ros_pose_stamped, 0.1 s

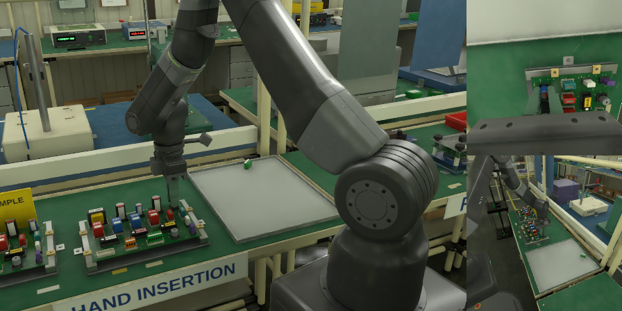R 566 118 50, 0 0 -100, -99 16 0, 14. Camera -296 487 588, 77 -48 -42, -53 -84 -1
pose: {position: {x: 0.5659, y: 0.1176, z: 0.0496}, orientation: {x: 0.649, y: -0.761, z: 0.000, w: 0.001}}
gripper: {position: 0.0143}

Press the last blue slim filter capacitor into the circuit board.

pose: {position: {x: 0.5660, y: 0.1177, z: 0.0536}, orientation: {x: 0.648, y: -0.761, z: 0.000, w: 0.002}}
gripper: {position: 0.0000}
